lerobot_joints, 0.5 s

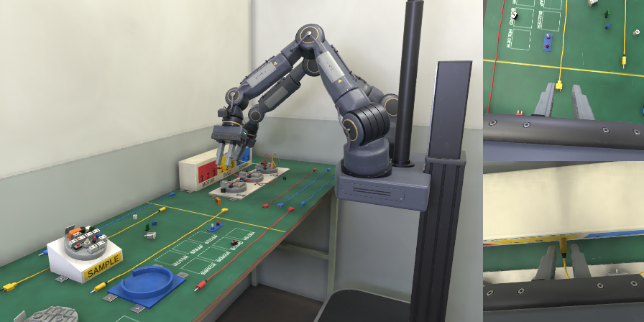R joints -33 67 -32 75 2 23 19, 656 -51 86, 45 -1 -89, -1 -100 0, 22. L joints -39 52 -64 97 -1 44 82, 488 344 170, 0 45 -89, 100 0 0, 26. Torso joints 535. Base. Camera -156 1398 483, 46 -85 -24, -88 -48 -1
{"right_j1.pos": -33.3, "right_j2.pos": 66.7, "right_j3.pos": -31.5, "right_j4.pos": 75.0, "right_j5.pos": 1.6, "right_j6.pos": 23.0, "right_j7.pos": 18.6, "right_grip.pos": 20, "left_j1.pos": -38.7, "left_j2.pos": 52.4, "left_j3.pos": -63.9, "left_j4.pos": 97.0, "left_j5.pos": -1.1, "left_j6.pos": 44.0, "left_j7.pos": 82.0, "left_grip.pos": 23, "t1.pos": 534.9, "forward.pos": 0.0, "left.pos": 0.0, "turn_left.pos": 0.0}

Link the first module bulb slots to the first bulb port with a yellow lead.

{"right_j1.pos": -37.6, "right_j2.pos": 58.8, "right_j3.pos": -32.3, "right_j4.pos": 78.8, "right_j5.pos": -1.7, "right_j6.pos": 33.8, "right_j7.pos": 12.1, "right_grip.pos": 30, "left_j1.pos": -38.3, "left_j2.pos": 52.4, "left_j3.pos": -63.9, "left_j4.pos": 96.7, "left_j5.pos": -1.1, "left_j6.pos": 44.0, "left_j7.pos": 81.8, "left_grip.pos": 23, "t1.pos": 534.7, "forward.pos": 0.2, "left.pos": 0.0, "turn_left.pos": 0.0}
